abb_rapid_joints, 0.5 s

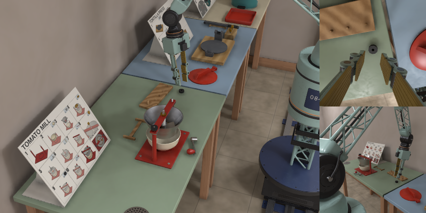R joints 74 48 102 11 41 30, 269 -693 84, 8 20 -98, -91 41 1, 43. Torso joints 121. Base. Camera 2058 -108 1270, -75 -30 -59, -37 93 0
MoveAbsJ [74.5,47.5,101.6,11.5,41.5,30.1], vmax, fine, tool0;
g_MoveTo 42.8;
Set_torso [121.5];
Set_base [0.0,0.0,0.0];

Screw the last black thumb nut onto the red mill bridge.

MoveAbsJ [70.8,44.7,109.8,0.3,25.7,33.8], vmax, fine, tool0;
